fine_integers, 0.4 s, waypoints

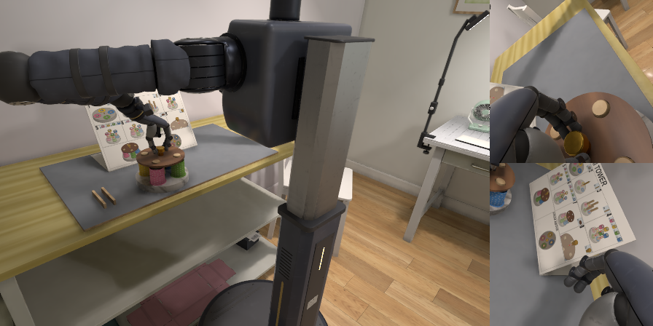R 494 -197 248, 0 0 -100, 52 86 0, 54, tips 15 12 125, 24 81 125, 7 82 126, -10 40 66, -22 40 59. L 383 190 131, 0 0 -100, -20 98 0, 23, tips 17 -28 124, 23 -67 125, 6 -66 125, -9 -40 60, -21 -41 54. Base. Camera -491 569 550, 67 -59 -45, -64 -77 4
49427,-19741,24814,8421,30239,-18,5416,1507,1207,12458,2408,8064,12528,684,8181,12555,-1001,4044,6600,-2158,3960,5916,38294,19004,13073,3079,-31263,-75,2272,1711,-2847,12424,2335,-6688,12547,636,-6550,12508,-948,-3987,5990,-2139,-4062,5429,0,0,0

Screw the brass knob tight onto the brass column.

49457,-19735,24799,8421,30243,-22,5441,1522,1211,12458,2407,8015,12530,680,8123,12555,-1002,4031,6569,-2139,3961,5928,38292,18874,13051,-8516,-30266,58,786,1334,-3451,12324,2329,-6292,12448,622,-6321,12493,-1045,-4161,5784,-2101,-4045,5269,-10,1,0
